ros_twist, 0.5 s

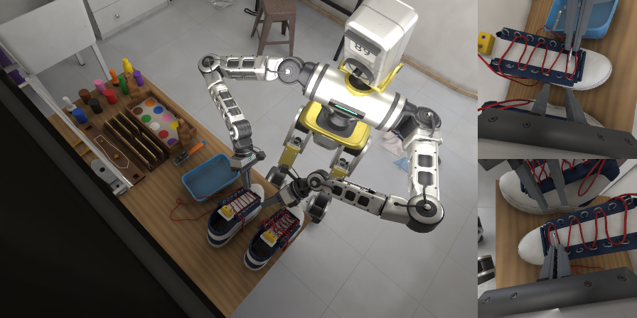R 400 -186 876, 48 43 -76, 87 -18 45, 3. L 428 -93 883, 43 -55 -71, -78 18 -60, 28. Base. Camera 824 -43 1859, -45 -20 -87, -49 87 5

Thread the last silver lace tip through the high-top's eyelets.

right_twist: {linear: {x: 0.027, y: 0.032, z: 0.003}, angular: {x: -0.47, y: -0.23, z: -0.29}}
right_gripper: {position: 0.000}
left_twist: {linear: {x: 0.001, y: 0.000, z: 0.000}, angular: {x: 0.00, y: 0.00, z: 0.00}}
left_gripper: {position: 0.028}
cmd_vel: {linear: {x: 0.000, y: 0.000}, angular: {z: 0.000}}
